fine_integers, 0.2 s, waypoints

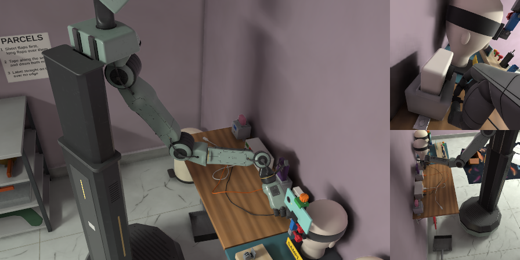R 397 -612 22, 23 -21 -95, -61 -79 3, 6, tips 19 38 128, 24 72 132, 8 54 76, -13 51 68. Base. Camera -645 -1001 1244, 60 53 -60, 67 -74 2
39685,-61196,2162,28230,-9549,4296,572,1903,3793,12801,2430,7167,13193,793,5383,7597,-1344,5137,6759,0,0,0

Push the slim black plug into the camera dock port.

39677,-61186,2141,28232,-9550,4273,1340,2103,3293,12901,2330,7767,13093,793,5183,8497,-1344,5037,7359,1,0,-4
